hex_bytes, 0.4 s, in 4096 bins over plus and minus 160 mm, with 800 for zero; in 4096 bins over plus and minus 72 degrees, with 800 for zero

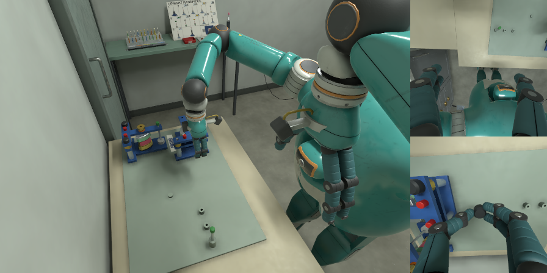R -38 578 584, 0 100 0, 30 0 -95, 15, tips 0 -16 145, 12 15 146, -12 16 147. L 155 302 248, 0 100 0, -30 0 95, 126, tips 0 75 145, 12 -74 147, -12 -74 147. Base. Camera 707, -2 66 75, 100 2 0

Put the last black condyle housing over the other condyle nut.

5F440E68A800800800FEC800800800800800800800800800800800800800800800000800800800800800800800800800800800800
